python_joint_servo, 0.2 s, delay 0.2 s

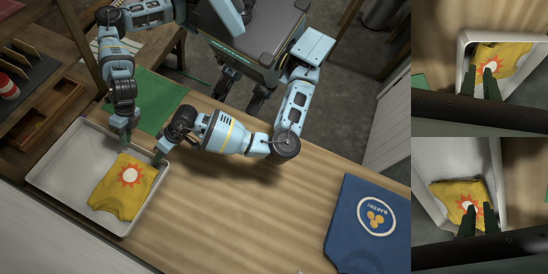R joints 125 32 -92 92 77 -68 -38, 641 -118 106, 42 18 -89, -89 -14 -44, 15. L joints 116 21 -80 93 63 -77 -12, 615 19 107, 46 -22 -86, 89 14 44, 15. Torso joints 340. Base. Camera 841 346 991, -39 -25 -89, -60 80 4
right.servo_j([2.188, 0.563, -1.604, 1.599, 1.336, -1.195, -0.666])
right.gripper.move(0.015)
left.servo_j([2.024, 0.364, -1.394, 1.628, 1.101, -1.349, -0.216])
left.gripper.move(0.015)
torso.move(0.340)
base.move(0.000, 0.000, 0.000)

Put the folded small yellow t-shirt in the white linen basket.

right.servo_j([2.202, 0.549, -1.596, 1.574, 1.379, -1.235, -0.689])
left.servo_j([2.035, 0.358, -1.378, 1.609, 1.147, -1.374, -0.234])
